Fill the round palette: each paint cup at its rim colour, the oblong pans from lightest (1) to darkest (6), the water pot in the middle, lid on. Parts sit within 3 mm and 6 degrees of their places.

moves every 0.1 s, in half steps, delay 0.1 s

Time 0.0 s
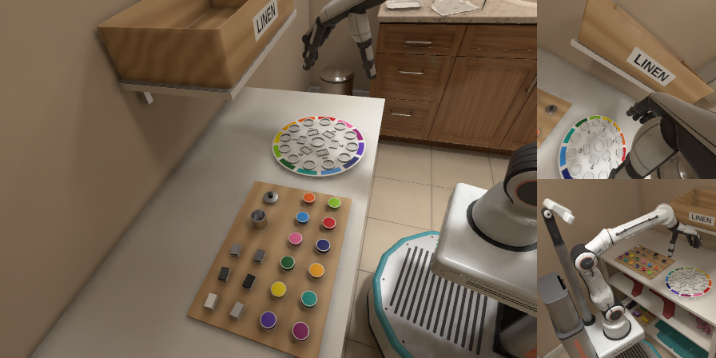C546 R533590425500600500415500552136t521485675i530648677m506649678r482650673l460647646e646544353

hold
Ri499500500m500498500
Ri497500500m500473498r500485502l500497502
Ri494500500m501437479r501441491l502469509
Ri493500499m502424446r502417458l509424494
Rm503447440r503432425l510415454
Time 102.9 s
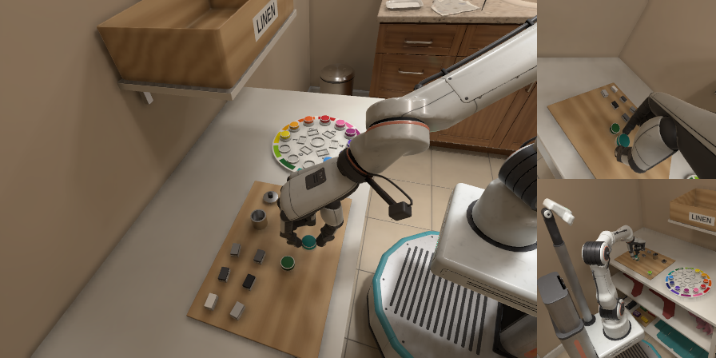C546 R507637338499600498400500506013t521542677i522591678m510564589r486561579l469559572e638543362

R510496603504526498500
R510498600504526500500
R509500601504526500500
R510502603502524499500
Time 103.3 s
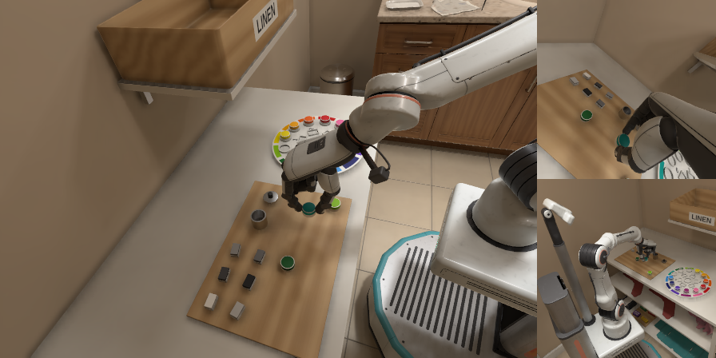C546 R509636359499600498403500525013t521542677i522591678m510564589r486561579l469559572e642543362

R510504600502524499500
R511504602504526500500
R511504602504526500500
R510506603502526499500
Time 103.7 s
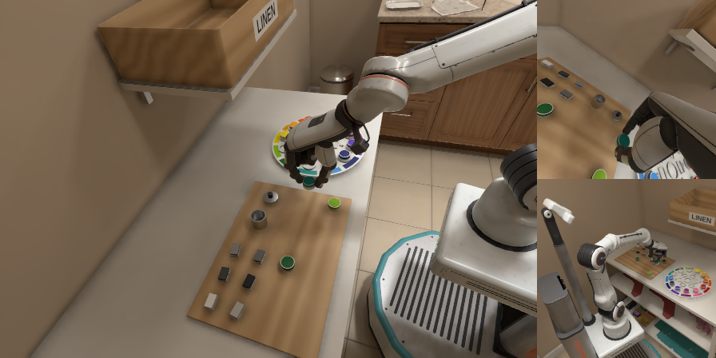C546 R511637381499600498410500543013t521542677i522591678m510564589r486561579l469559572e641543361

R508508595502526499500
R508510586504526500500
R507512571504522500500
R505514554503516501500
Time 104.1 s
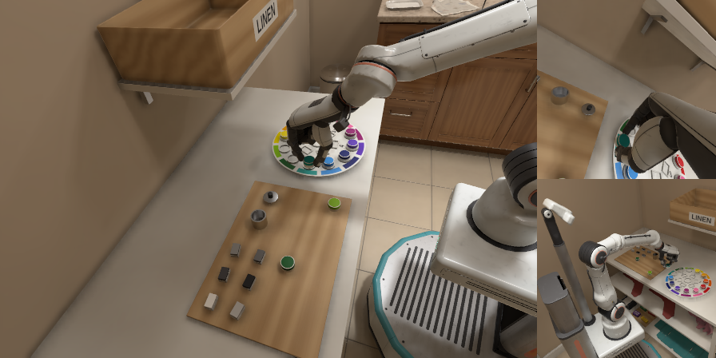C546 R512639400499600498419500559013t521542677i522591678m510564589r486561579l469559572e637543361

R504520538502512499500
R504528525504508498500
R502522513
R502512504503502501500
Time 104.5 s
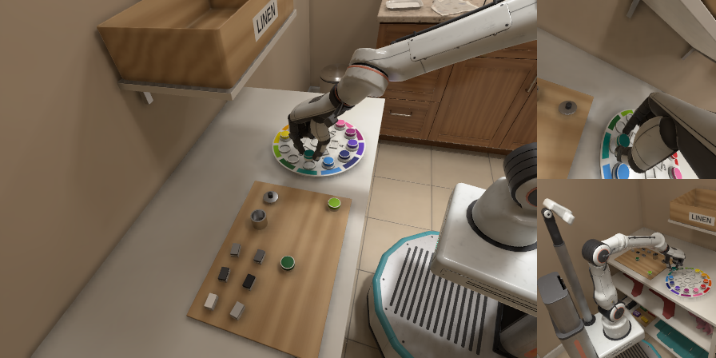C546 R513644408500600499424501565013t521542677i522591678m510564589r486561579l469559572e634543362

hold
hold
hold
hold
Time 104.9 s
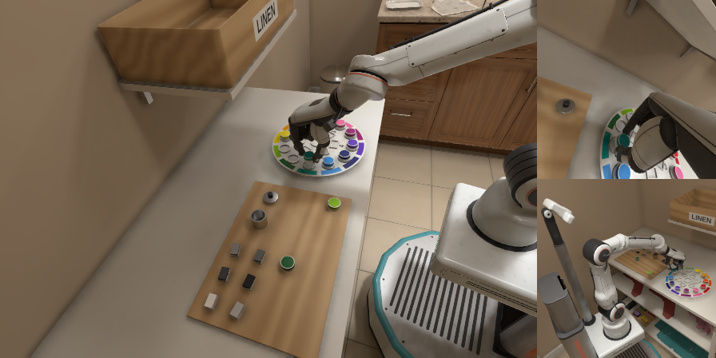C546 R513645408499600500424500565013t521542677i522591678m510564589r486561579l469559572e634543362

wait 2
R502508499
R502516499
R500520500
R501516502
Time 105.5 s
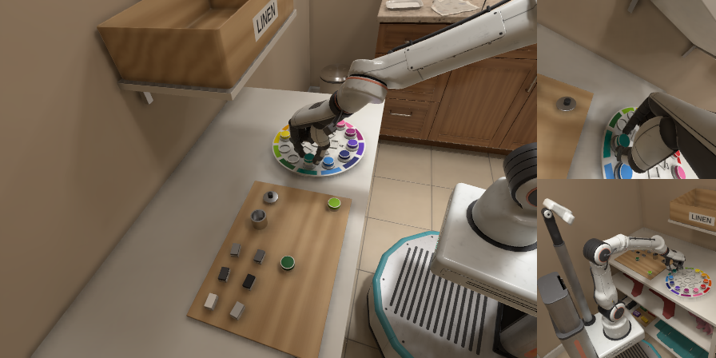C546 R513648408499600500424500565013t521542677i522591678m510564589r486561579l469559572e633543362

R501514502
R503512501
R502506499
hold
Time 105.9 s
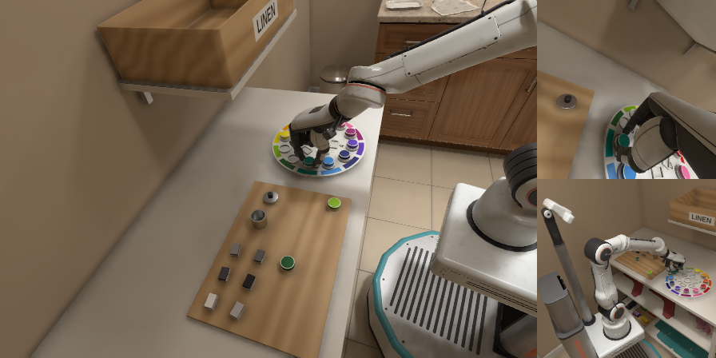C546 R513650408499600500424500565013t522542677i522590678m510564589r486561579l469559572e632543362

hold
R501500502t500507498i501493498
Rt500502499i500498499
Rt500499500i500501500
Rt500499500i500501500
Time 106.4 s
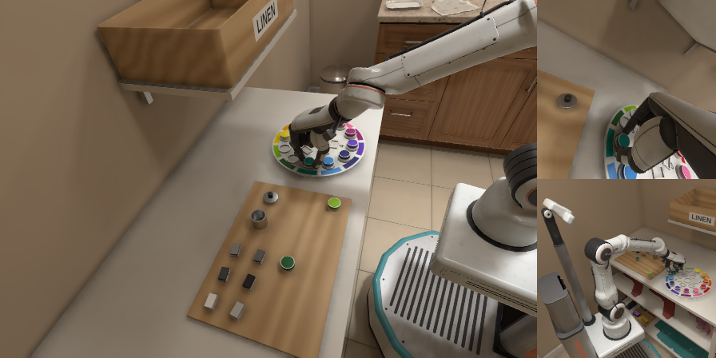C546 R513650408499600500424500565015t521541676i521591678m510564589r486561579l469559572e631543363

R502492499t500498500i500502500
R502482499t500498500i500502500
R502470499t500495500i500505500m500499502r500499502l500499502
R502462499t500490500i500510500m500499508l500499504
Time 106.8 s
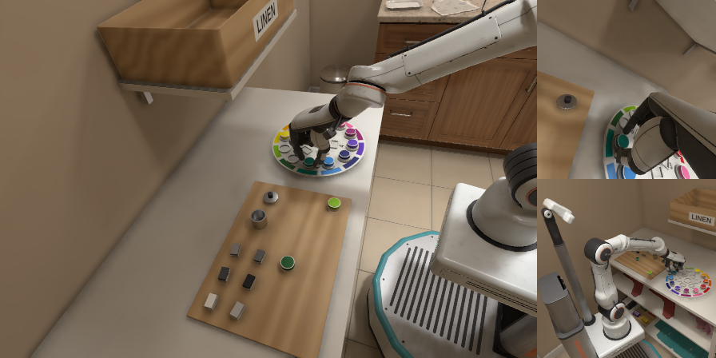C546 R513648408499600500424499565018t521539677i522594678m510564589r486561579l469559572e633543362

R498464487498496501500t500486500i500515500m499498512r500497508l500498504
R495474473499490498500t500488500i500512500m499498510r500498505l501498508
R491482455499482498500m499500508r500496506l501498506
R486482437500478500500r500498505l500501504
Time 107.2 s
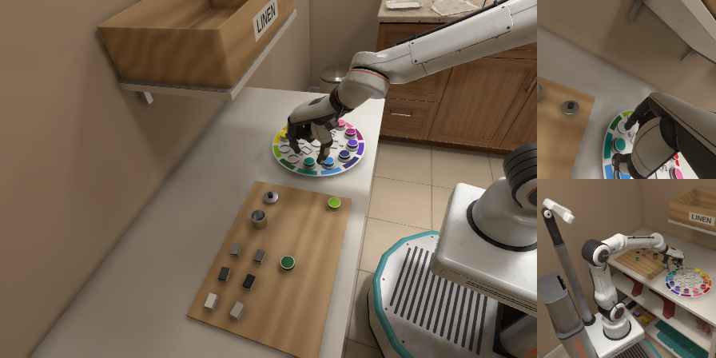C546 R512642404500600500421500561039t521524677i521609678m509561601r486558587l469556580e636543361

R481482418498474501500m500501503l501500502
R478484408498472501500r500500503l501500502
R477490402498472501500r500501502l501498502
R477494397498472501500r500501502l500499501
